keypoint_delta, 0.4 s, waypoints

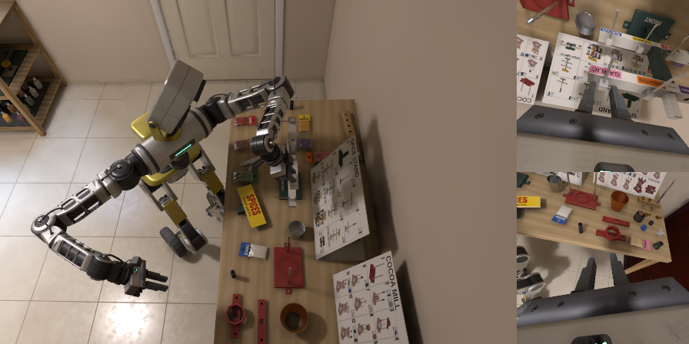R -353 1185 340, 75 66 -4, 25 -34 -91, 26. L 81 1102 694, 50 87 -1, 2 0 100, 26. Base. Camera 1402, -3 84 54, 100 4 0

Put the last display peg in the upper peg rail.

R500500500 L509480516498501499498501499
